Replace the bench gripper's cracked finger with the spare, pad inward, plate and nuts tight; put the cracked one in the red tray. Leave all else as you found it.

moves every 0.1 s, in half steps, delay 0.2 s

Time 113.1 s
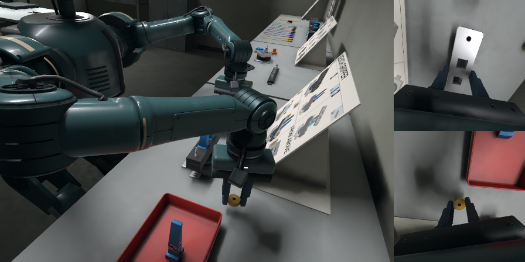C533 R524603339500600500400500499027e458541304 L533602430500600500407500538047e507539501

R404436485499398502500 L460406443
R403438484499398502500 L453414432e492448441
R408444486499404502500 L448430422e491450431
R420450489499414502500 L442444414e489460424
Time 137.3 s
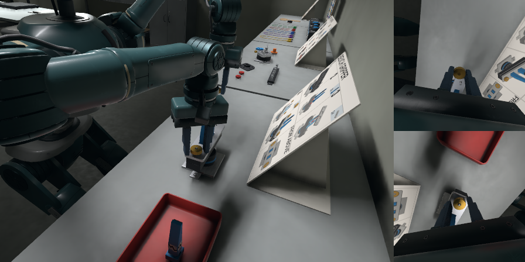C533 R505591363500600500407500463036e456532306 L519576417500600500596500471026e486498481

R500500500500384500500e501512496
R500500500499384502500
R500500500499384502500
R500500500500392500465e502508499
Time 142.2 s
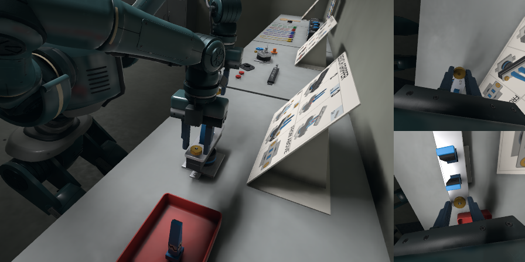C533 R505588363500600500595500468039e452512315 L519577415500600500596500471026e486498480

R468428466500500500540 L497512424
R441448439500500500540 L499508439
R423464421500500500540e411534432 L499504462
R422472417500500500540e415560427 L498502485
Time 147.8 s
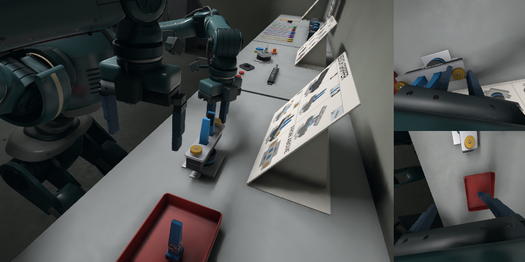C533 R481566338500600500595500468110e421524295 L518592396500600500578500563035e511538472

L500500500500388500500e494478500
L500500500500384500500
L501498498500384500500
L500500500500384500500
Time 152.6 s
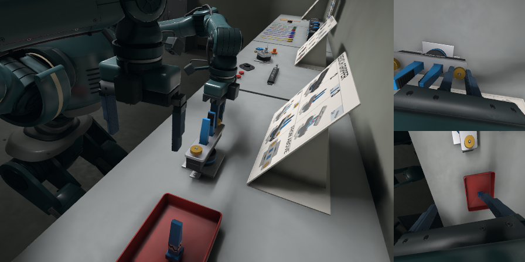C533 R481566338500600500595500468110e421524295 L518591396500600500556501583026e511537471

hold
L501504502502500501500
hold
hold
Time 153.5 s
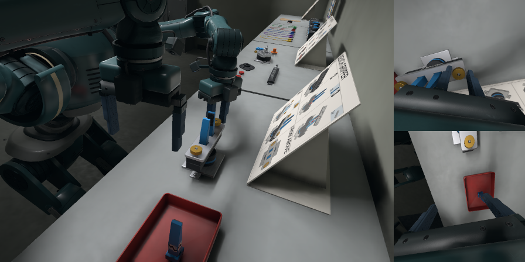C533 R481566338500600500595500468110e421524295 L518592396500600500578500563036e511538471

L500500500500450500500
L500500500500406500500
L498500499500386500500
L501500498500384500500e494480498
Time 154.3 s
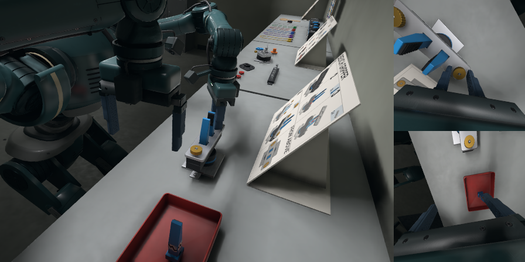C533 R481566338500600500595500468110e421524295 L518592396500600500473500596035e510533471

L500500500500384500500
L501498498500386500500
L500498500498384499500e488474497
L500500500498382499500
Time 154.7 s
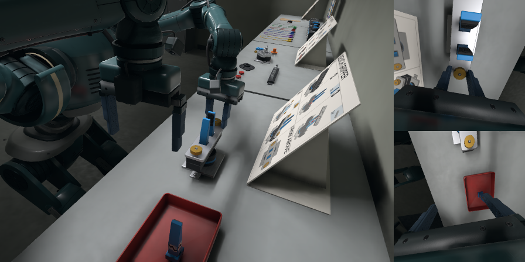C533 R481566338500600500595500468110e421524295 L518592396500600500408500540035e508529471

L499500498499384502500
L499500498499384502500e488474492
L500500500500382500500
L500498500500384500500
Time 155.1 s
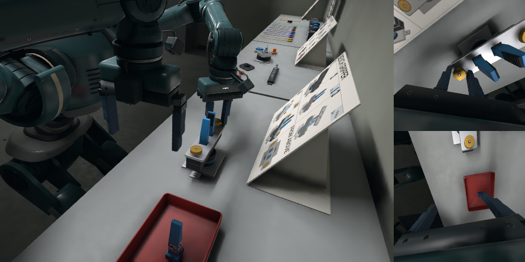C533 R481566338500600500595500468110e421524295 L518592396499600500412499453035e506524470

L500498500500386500500
L501500498500384500500e481470488
L501500498500384500500
L500498500500382500500
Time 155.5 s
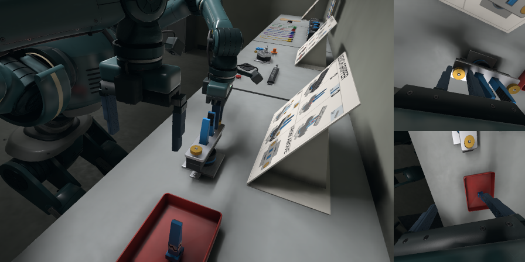C533 R481566338500600500595500468110e421524295 L518591396500600500481500402035e503518468

L500498500499384502500
L500500500498392501465e476472483
L501500498500434500500
L501498498500478500500
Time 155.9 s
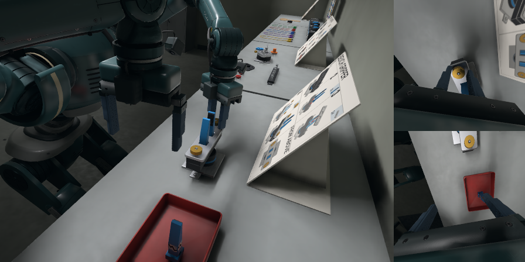C533 R481566338500600500595500468110e421524295 L518591396499600500565500424035e498512465

L501498496
L501498496498510499500
L501500496498552499500
L501500496501596498500
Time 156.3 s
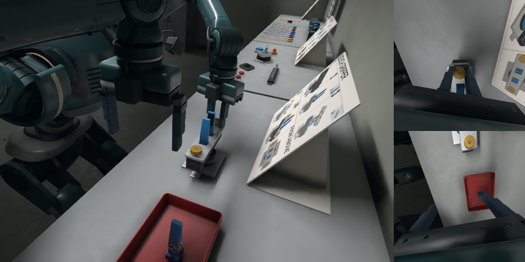C533 R481566338500600500595500468110e421524295 L518592396499600500578501438027e496509463

L501500496501616498500
L501500496498620499500
L501500496498618499500
L503500497500620500500
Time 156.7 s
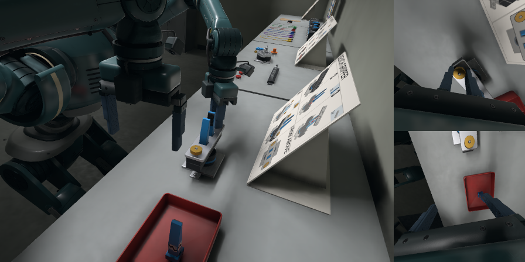C533 R481566338500600500595500468110e421524295 L518592396500600501520501402027e499514465

L503500497500620500500e516528509
L503500497498620499500
L501500496498618499500
L501500496498620499500
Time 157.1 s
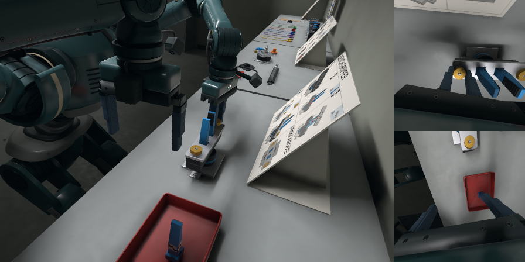C533 R481566338500600500595500468110e421524295 L518591396500600501436500423027e504520468

L501500496498620499500e512522503
L501500496500618500500
L501502496500620500500
L501502496498622499500
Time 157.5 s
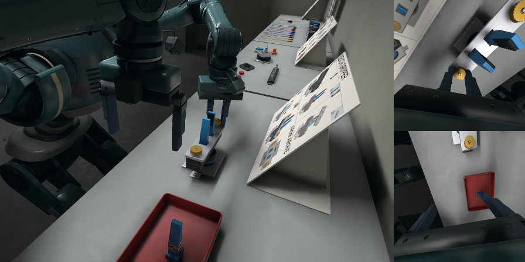C533 R481566338500600500595500468110e421524295 L518591396500600501400500501027e506526470

L501502496498620499500
L501502496500618500500
L501502496500620500500e506518502
L501502498500620500500
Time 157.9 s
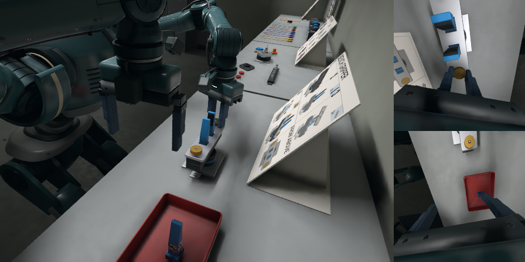C533 R481566338500600500595500468110e421524295 L518591396500600501439500579027e509531471

L501502498500618500500
R500500500 L501502498500618500500
L501502498500620500500
L501502498500612500500e503510497
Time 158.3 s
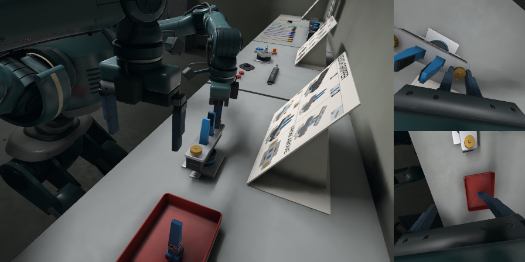C533 R481566338500600500595500468110e421524295 L518591396500600500524500597027e510535471

L501502498500568500500
L501502498500524500500
hold
hold
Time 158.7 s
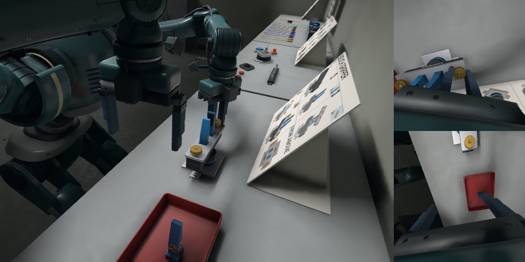C533 R481566338500600500595500468110e421524295 L518591396500600500577500564027e511537471

L501502498500502500510
L501502498500502500508
hold
hold
L501500502500474500500
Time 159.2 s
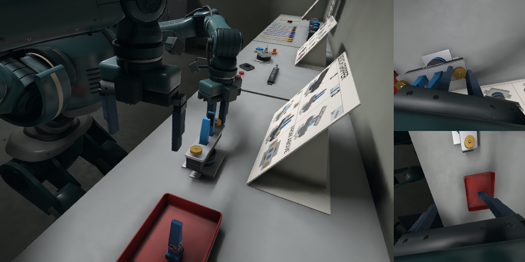C533 R481566338500600500595500468110e421524295 L518592395500600500577500563035e511538471

L499500502500426500500
L500500500500396500500
L500500500500386500500
L500498500500384500500
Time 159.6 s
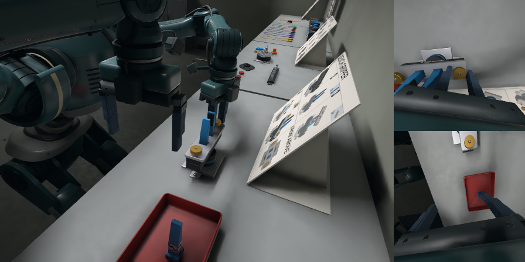C533 R481566338500600500595500468110e421524295 L518592396500600500558500581035e511537471

L500498500499384502500e494480500
L500500500499384502500
L501500498500382500500
L501500498500384500500
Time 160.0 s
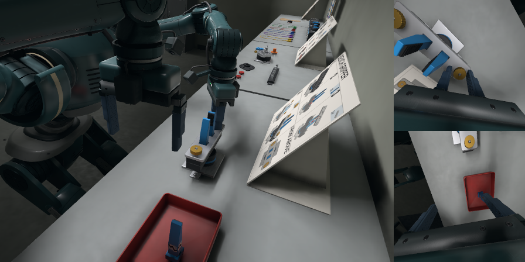C533 R481566338500600500595500468110e421524295 L518592396500600500474500597035e510534471

L500498500498384499500e490474499
L500498500500384500500
L500498500500384500500
L500500500500382500500
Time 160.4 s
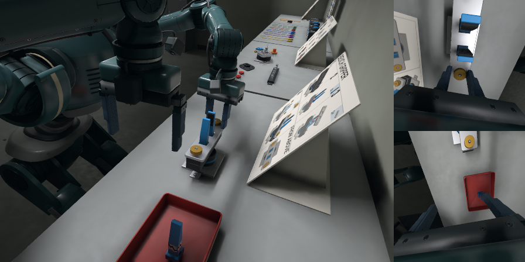C533 R481566338500600500595500468110e421524295 L518592396500600500408500539035e508529470

L500500500500382500500
L500500500500384500500e485470494
L500500500498386499500
L500498500498384499500
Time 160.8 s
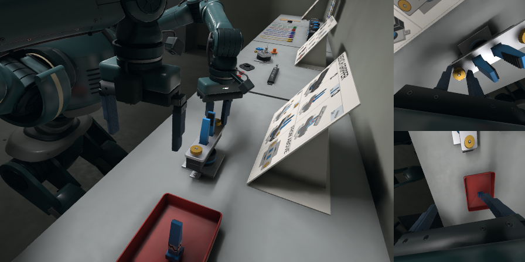C533 R481566338500600500595500468110e421524295 L518592396500600501412500453035e506524469

L498498499499384502500
L499500498499384502500
L501500498500384500500e477468485
L500498500500386500500
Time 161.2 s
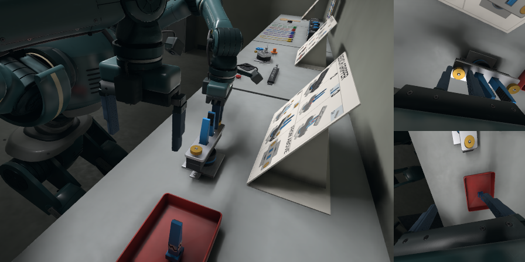C533 R481566338500600500595500468110e421524295 L518591396500600500481500402035e502518468

L500498500499384502500
L500500500499384502500
L500500500500386500500
L500500500500412500465
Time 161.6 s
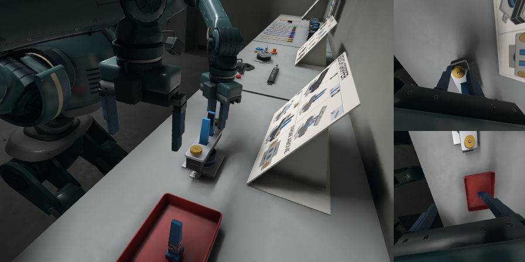C533 R481566338500600500595500468110e421524295 L518591396500600500566500424035e498512464

L500500500500458500500
L500500500500490500500
hold
hold
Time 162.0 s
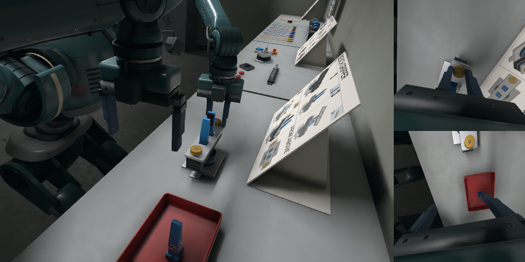C533 R481566338500600500595500468110e421524295 L518591396500600500597500477028e493507461

hold
L502500501500526500500
L502500501500574500500
L502500501500606500500
L502500501501616498500
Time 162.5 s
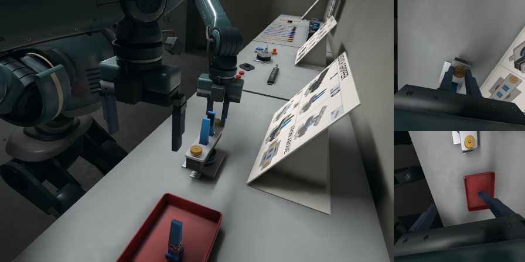C533 R481566338500600500595500468110e421524295 L518591396500600500595500470027e494508462

L504500499501618498500e521526514
L504500499501618498500
L505500497501618498500
L507500498500618500500
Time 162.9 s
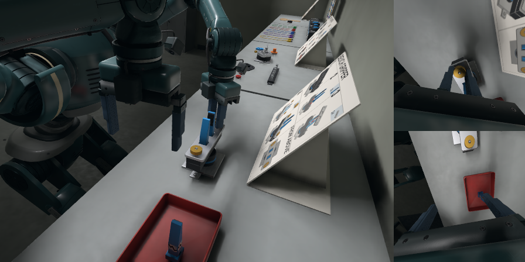C533 R481566338500600500595500468110e421524295 L518591396500600500540500409027e499514466

L506500495498618499500
L506500495499618498500e514524508
L506500495499618498500
L506500493498616499500
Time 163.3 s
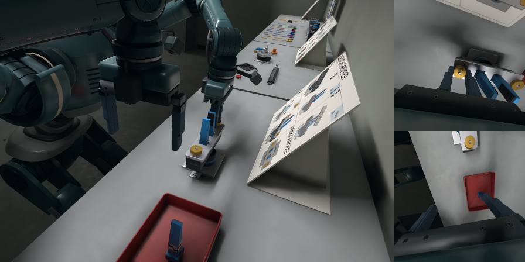C533 R481566338500600500595500468110e421524295 L518591396499600501454500411027e504521468

L504500493498618499500
L504500493496616499500e509520505
L502500492496618499500e509520505
L502500492498620499500e510522503
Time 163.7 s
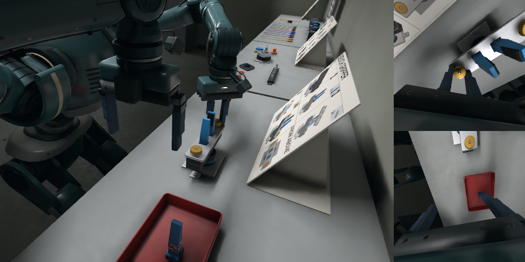C533 R481566338500600500595500468110e421524295 L518591397499600502402500481027e507526470

L500500492498618501500e508520502
L500500494498616501500
L498500493498620501500
L497500495499618502500
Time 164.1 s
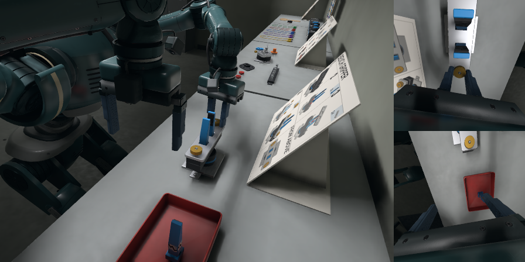C533 R481566338500600500595500468110e421524295 L518591396500600501423499564027e509530471

L497502495499620502500
L497502497500620500500e504516499
L499502498500620500500
L499500498500618500500
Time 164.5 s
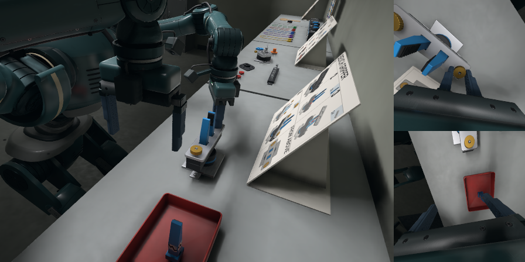C533 R481566338500600500595500468110e421524295 L518591396500600500502500600028e510535471

L498500499500594500500
L500500500500546500500
hold
hold
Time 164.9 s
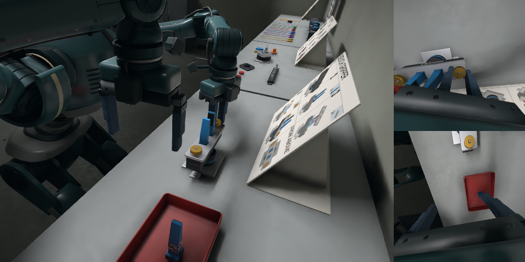C533 R481566338500600500595500468110e421524295 L518591396500600500574500567027e511539471

L500500500500500500512
hold
hold
hold
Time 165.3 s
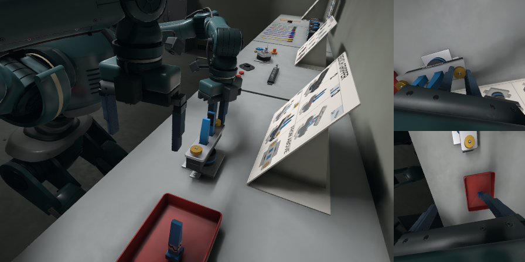C533 R481566338500600500595500468110e421524295 L518591396500600500578500563027e511539471

L500496500
L500474500
L499446502500500500540
L499428510500500500540
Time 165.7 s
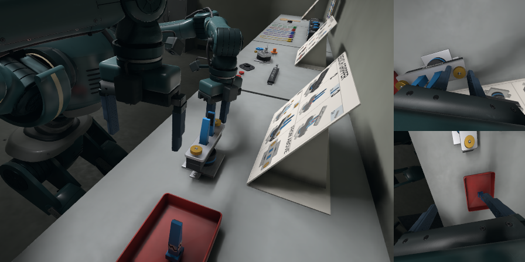C533 R481566338500600500595500468110e421524295 L518591396500600500578500563038e511539471

L500420527500496500540e488456521
L500436565500492500540
L500456600500488500540
L502468615499486502540
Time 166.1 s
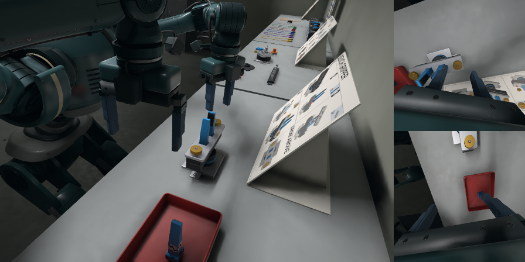C533 R481566338500600500595500468110e421524295 L518576398500600500577500564058e509531473

L501474611499488502534
L499484587502490501500
L500490563502492501500e482498553
L501494532
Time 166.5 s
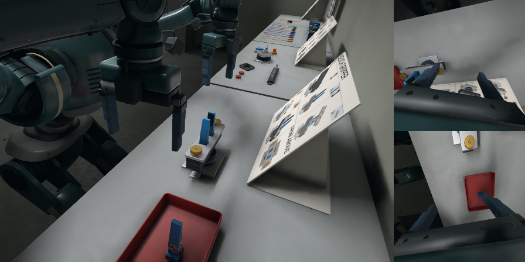C533 R481566338500600500595500468110e421524295 L519568422500600499571501571094e506530495

hold
hold
hold
hold
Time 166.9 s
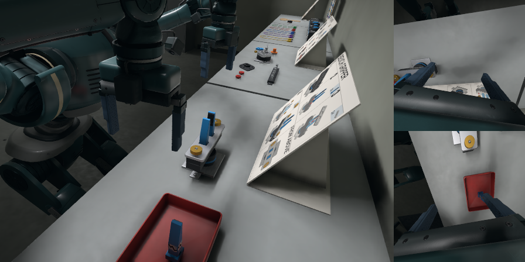C533 R481566338500600500595500468110e421524295 L519566430500600500568500573110e504529502

hold
hold
hold
hold
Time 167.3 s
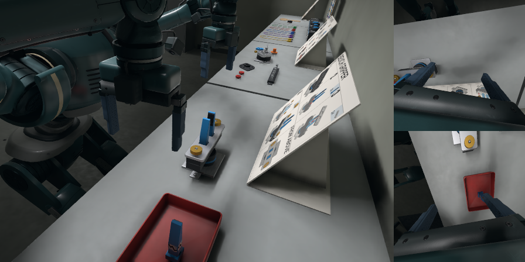C533 R481566338500600500595500468110e421524295 L519567430500600500568500573110e504529502

hold
hold
hold
hold
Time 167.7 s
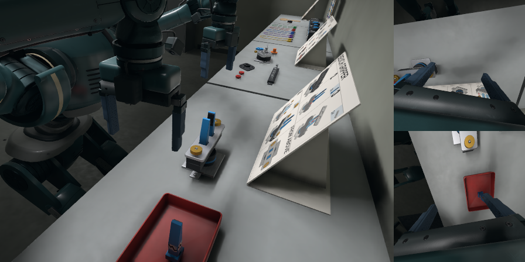C533 R481566338500600500595500468110e421524295 L519567430500600500568500573110e504529502

done
